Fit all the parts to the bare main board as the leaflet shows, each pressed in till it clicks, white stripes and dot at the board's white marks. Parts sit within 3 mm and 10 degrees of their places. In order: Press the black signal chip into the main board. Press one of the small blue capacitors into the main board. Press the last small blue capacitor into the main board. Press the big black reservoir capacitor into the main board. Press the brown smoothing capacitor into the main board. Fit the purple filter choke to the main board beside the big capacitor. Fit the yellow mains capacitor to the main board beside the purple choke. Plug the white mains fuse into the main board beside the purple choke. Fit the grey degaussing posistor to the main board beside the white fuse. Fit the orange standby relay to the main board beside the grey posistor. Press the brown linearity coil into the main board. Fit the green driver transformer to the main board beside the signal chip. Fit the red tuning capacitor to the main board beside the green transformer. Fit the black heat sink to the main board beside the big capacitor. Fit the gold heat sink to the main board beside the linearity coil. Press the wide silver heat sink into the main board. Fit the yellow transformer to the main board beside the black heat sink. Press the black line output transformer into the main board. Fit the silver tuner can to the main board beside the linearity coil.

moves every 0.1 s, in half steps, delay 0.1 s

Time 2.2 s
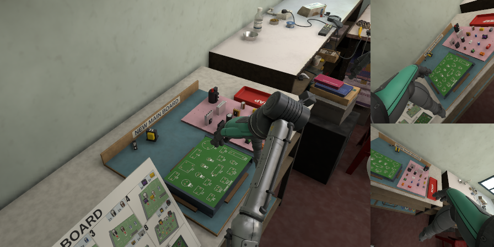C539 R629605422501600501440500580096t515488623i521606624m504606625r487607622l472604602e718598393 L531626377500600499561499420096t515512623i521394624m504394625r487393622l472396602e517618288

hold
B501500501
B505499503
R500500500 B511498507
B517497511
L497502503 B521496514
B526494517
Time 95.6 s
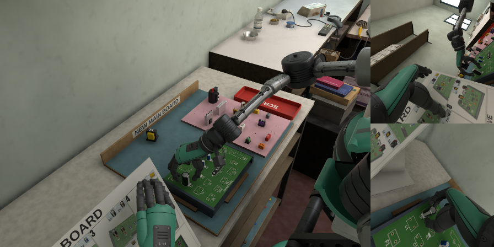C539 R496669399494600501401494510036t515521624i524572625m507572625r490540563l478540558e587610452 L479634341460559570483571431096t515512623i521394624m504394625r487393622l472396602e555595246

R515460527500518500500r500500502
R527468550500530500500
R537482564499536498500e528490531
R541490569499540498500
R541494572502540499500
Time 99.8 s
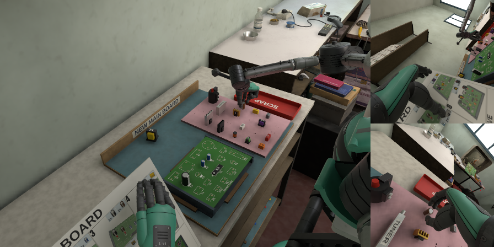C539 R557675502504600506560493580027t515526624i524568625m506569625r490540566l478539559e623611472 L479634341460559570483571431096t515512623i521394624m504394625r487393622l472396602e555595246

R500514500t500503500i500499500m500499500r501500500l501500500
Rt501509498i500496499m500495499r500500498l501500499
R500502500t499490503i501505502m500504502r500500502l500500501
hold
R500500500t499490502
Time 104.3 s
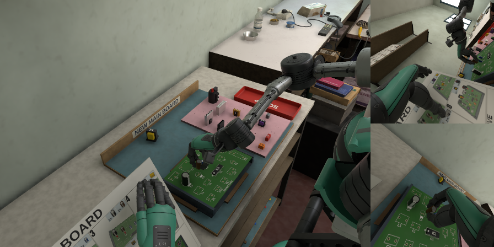C539 R507666406495600506425492565008t515536624i524560626m505559624r490543556l478541551e586611450 L479634341460559570483571431096t515512623i521394624m504394625r487393622l472396602e555595246

R500514500t502514495i498491497m501494497
hold
hold
Rt502514495
hold
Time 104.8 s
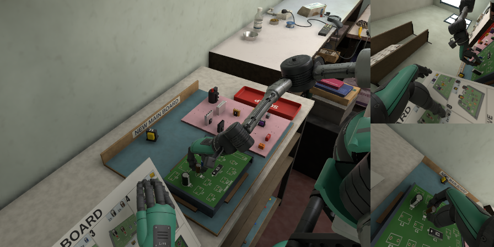C539 R507668406495600506424492564009t515536624i525560626m506559624r490543556l478541551e586612449 L479634341460559570483571431096t515512623i521394624m504394625r487393622l472396602e555595246

hold
R501504502498502501500
R501508502497504502500
R501512502494506502500
R500510503494508502500
R500508503
R501506502
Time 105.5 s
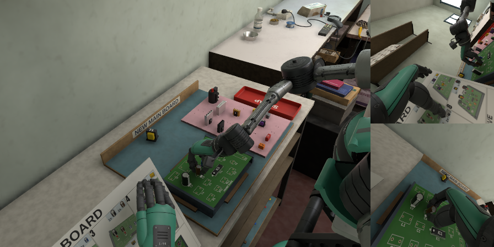C539 R507670406494600503426493567009t515536624i525560626m506559624r490543556l478541551e587614449 L479634341460559570483571431096t515512623i521394624m504394625r487393622l472396602e555595246

hold
R502504499
hold
Rt503515495i497490496m499493497
Rt503517494i497489496m499491496
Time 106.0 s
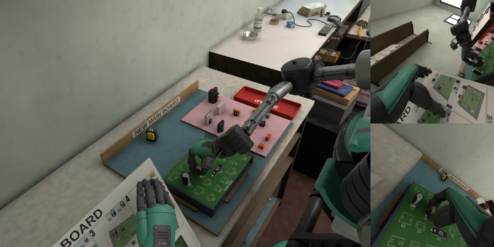C539 R507672406493600503427493568009t515536624i525560626m506560624r490543556l478541551e587614449 L479634341460559570483571431096t515512623i521394624m504394625r487393622l472396602e555595246

Rt503519492i497488495m499490495
Rt504521492i497487495
hold
hold
R501506502t504524490i498485494m500488495
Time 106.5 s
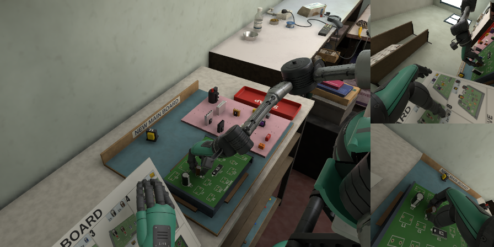C539 R507672406493600503427493568008t515536624i523560625m505559624r490543556l478541551e587614449 L479634341460559570483571431096t515512623i521394624m504394625r487393622l472396602e555595246

R501512502t504525489i498484494m500488494
R501518502
R500522500
R500524500
R500522500
